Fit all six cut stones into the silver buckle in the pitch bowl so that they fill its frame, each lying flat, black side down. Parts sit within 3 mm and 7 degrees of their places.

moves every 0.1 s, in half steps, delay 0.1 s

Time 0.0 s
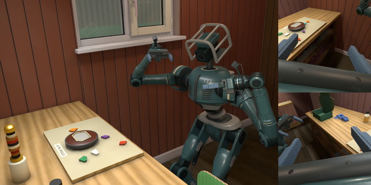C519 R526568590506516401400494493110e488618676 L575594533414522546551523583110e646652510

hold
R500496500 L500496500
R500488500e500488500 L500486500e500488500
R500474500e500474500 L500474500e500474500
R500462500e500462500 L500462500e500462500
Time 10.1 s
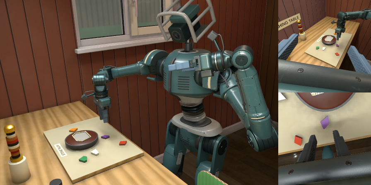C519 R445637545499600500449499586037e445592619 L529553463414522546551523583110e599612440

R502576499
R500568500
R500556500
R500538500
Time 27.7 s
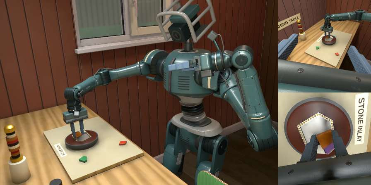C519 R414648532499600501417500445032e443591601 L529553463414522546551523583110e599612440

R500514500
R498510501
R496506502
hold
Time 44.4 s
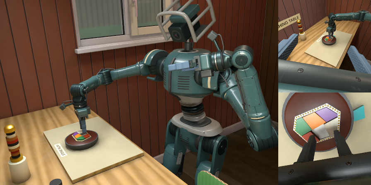C519 R418646542499600500468499595040e444594612 L529553463414522546551523583110e599612440

R467500550500590500500
R468500550500588500500
R468500550500588500500e506492530
R470502547500584500500e504490526
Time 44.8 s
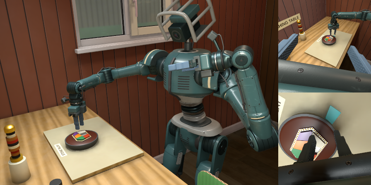C519 R410646554500600500539500592040e446593621 L529553463414522546551523583110e599612440

R476506536500566500500
R484514524500544500500
R492530512500524500500
R497544503
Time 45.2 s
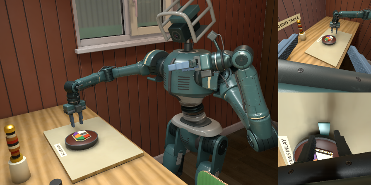C519 R406647560499600500573500568040e447593624 L529553463414522546551523583110e599612440

R500540500
R500526500
R500510500
hold
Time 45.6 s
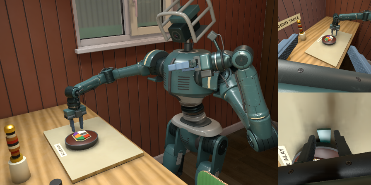C519 R405655561500600500575500566040e447595623 L529553463414522546551523583110e599612440

hold
R500508500
R502516499502500499500
R502518499
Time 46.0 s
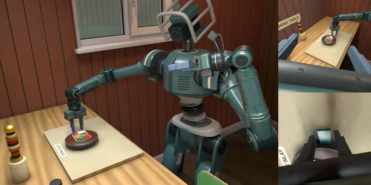C519 R405656561500600501575500566040e447596623 L529553463414522546551523583110e599612440

R499514498
R499510498
hold
hold
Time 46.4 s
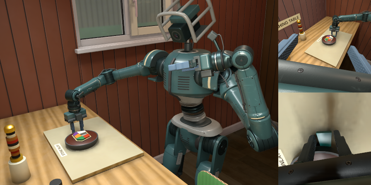C519 R405659561500600501575499566040e447597622 L529553463414522546551523583110e599612440

hold
R500500500500500500487
hold
hold
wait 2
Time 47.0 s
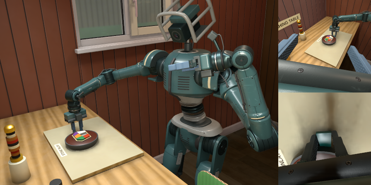C519 R405659561500600501575499566031e447597622 L529553463414522546551523583110e599612440

hold
R500494500
R501484502
R500464500498498501500
R502444495498494501500
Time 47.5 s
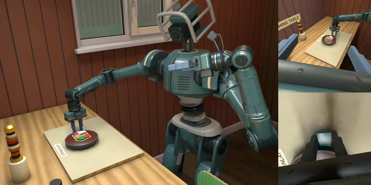C519 R405655561499600501575500566031e447595623 L529553463414522546551523583110e599612440

R506440489500478500500
R514446475499452498500
R517464467500432500500
R519484462500420500500
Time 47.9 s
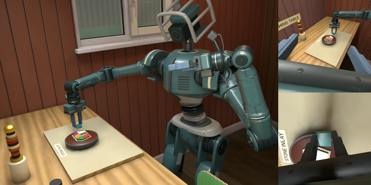C519 R407645557500600501557500582031e446593622 L529553463414522546551523583110e599612440

R522496459502414499500
R524500458500412500500
R523500456500410500500
R522500459500410500500
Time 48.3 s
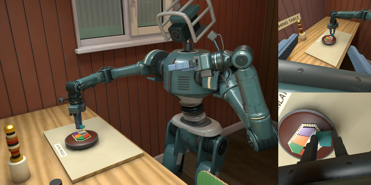C519 R412644549500600501498499600031e445592617 L529553463414522546551523583110e599612440

R520500459500412500500
R522500459499414498500
R518502465499426498500
R514506475500446500500
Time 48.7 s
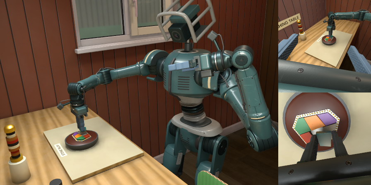C519 R416644540500600501439499579031e443592610 L529553463414522546551523583110e599612440

R509510485498466501500
R504512494
R500510500
hold
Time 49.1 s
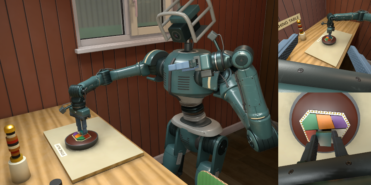C519 R418646537500600500424500565031e443593608 L529553463414522546551523583110e599612440

hold
hold
R500506500
R500512500
R500514500
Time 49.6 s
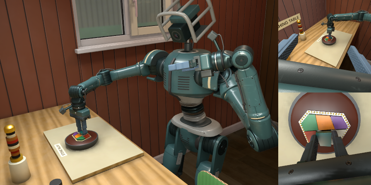C519 R418647537500600500424500565031e443594608 L529553463414522546551523583110e599612440

R500512500
hold
R500502500
hold
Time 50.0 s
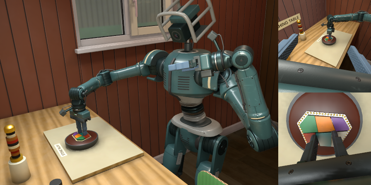C519 R418649537500600500424500565031e444595608 L529553463414522546551523583110e599612440

hold
R500500500502500499510
R500500500502500499504
R500494500
R500482500
R499462498498500501540
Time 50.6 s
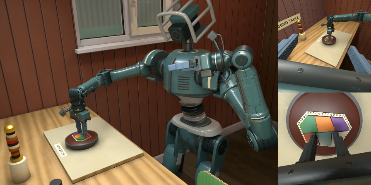C519 R418649537500600501424499565035e444594607 L529553463414522546551523583110e599612440

R498440494498500501540
R492426490501500502540
R489422483
R488434481
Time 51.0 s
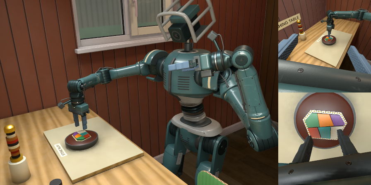C519 R417637536499600501424499565058e443590606 L529553463414522546551523583110e599612440

R489454485
R492474490
R496488495
hold
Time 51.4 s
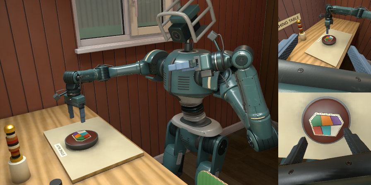C519 R415626533499600501424499565080e442585601 L529553463414522546551523583110e599612440

hold
hold
hold
hold
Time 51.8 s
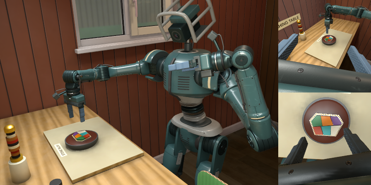C519 R415626533499600501424499565080e442585601 L529553463414522546551523583110e599612440

hold
hold
hold
hold
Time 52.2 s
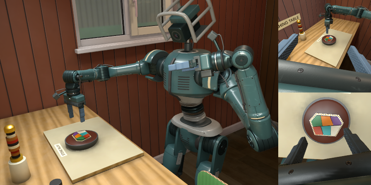C519 R415626533499600501424499565080e442585601 L529553463414522546551523583110e599612440

done
